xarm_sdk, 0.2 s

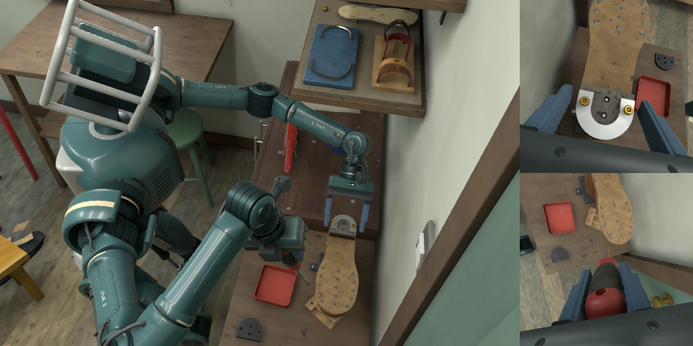R 415 -277 424, 34 13 -93, 93 -19 31, 32. L 574 -61 217, -13 -69 -72, -98 19 0, 79. Base. Camera 367 -731 1186, -1 65 -76, 100 2 0
right.set_servo_cartesian([415.2, -277.1, 423.9, 161.4, -10.5, 82.2])
right.set_gripper_position(249)
left.set_servo_cartesian([573.6, -61.2, 217.1, -179.6, -44.3, -101.2])
left.set_gripper_position(612)
base.move(0.0, 0.0, 0.0)

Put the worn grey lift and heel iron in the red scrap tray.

right.set_servo_cartesian([415.1, -277.5, 424.4, 161.4, -10.5, 82.2])
right.set_gripper_position(0)
left.set_servo_cartesian([573.6, -61.3, 217.0, -179.6, -44.3, -101.2])
left.set_gripper_position(316)
